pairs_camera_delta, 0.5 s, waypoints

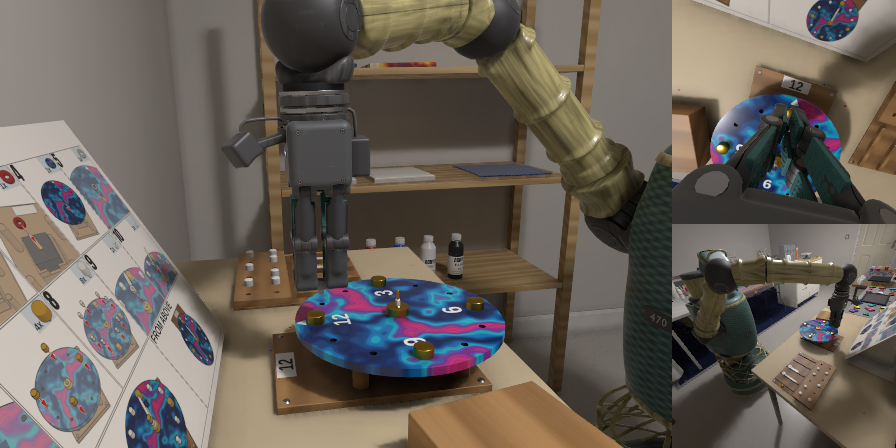R -16 45 496, 3 96 26, -15 -26 95, 6. Camera 284, -2 -97 -25

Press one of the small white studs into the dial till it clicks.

position x=+13 y=+35 z=-23 rotation rx=-0.3 ry=+0.0 rz=+0.1 grip=-2
